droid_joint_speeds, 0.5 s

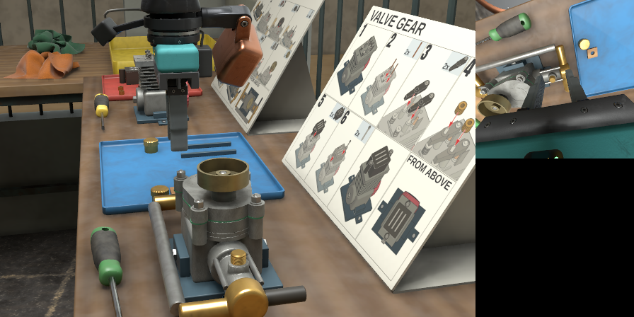R joints -19 -16 116 0 80 20, 465 140 132, 0 -1 -100, 1 100 -1, 38. Camera 395 -604 373, 19 92 -35, 98 -20 0

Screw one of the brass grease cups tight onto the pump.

[-0.27, 0.04, 0.06, 0.00, -0.11, -1.58, 0.65]
